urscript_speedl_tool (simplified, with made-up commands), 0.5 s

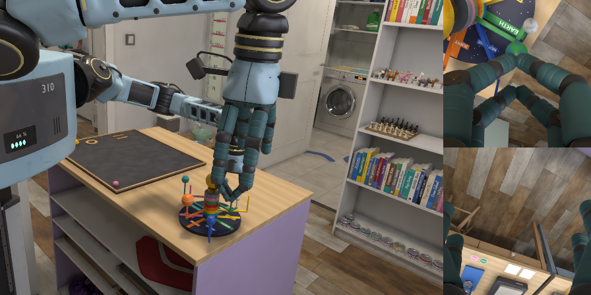R 48 183 454, 0 100 0, 29 0 96, 112, tips 19 -66 131, 19 66 131, -19 66 131, -19 -66 131. L 72 485 917, 2 100 2, 97 -2 -23, 0, tips 19 6 130, 19 -8 130, -19 -7 131, -19 5 132. Base. Camera 1400, 3 35 94, 100 -9 0

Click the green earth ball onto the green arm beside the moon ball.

right: speedl(in_tool([-0.001, 0.004, -0.001, 0.00, 0.00, 0.00]), a=5)
right: rq_move(0)
right: set_thumb([0.000, 0.000, 0.000])
right: set_index([0.000, 0.000, 0.000])
right: set_middle([0.000, 0.000, 0.000])
right: set_ring([0.000, 0.000, 0.000])
left: speedl(in_tool([0.003, 0.000, -0.027, 0.00, 0.00, 0.00]), a=5)
left: rq_move(203)
left: set_thumb([0.001, 0.042, 0.007])
left: set_index([0.000, -0.043, 0.009])
left: set_middle([0.000, -0.045, 0.008])
left: set_ring([0.000, 0.050, 0.009])
set_base([0.000, 0.000, 0.000])
